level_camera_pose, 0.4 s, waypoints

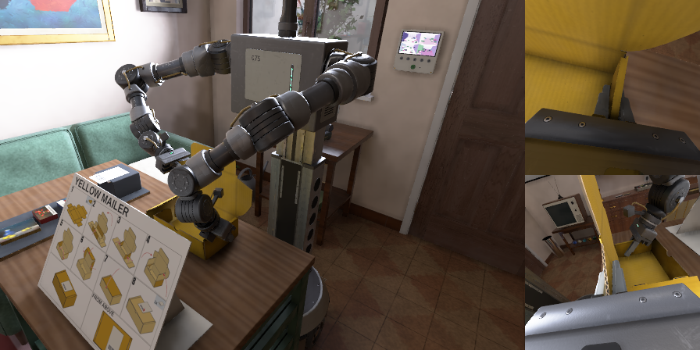R -214 481 916, 78 29 -56, -58 -1 -81, 3. L -84 605 761, 34 80 49, 82 1 -57, 12. Base. Camera 629, 2 46 89, 100 -4 0
R446620479578529444442499419003 L479651440534580549582501443012 B500500500

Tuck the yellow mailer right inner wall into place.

R446621479578529445442500419004 L480649441538575554581500442015
